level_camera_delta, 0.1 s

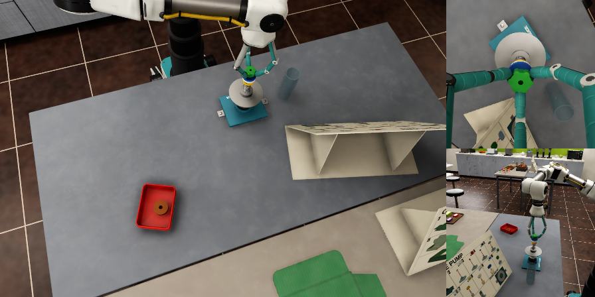R 110 755 545, 0 100 0, 74 0 67, 28, tips 0 -21 199, 18 10 199, -17 9 199. Base. Camera 1791, 4 93 37, 100 -4 0

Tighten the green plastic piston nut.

R500500500500436500512t500493500i506503500m493505500 B500500500
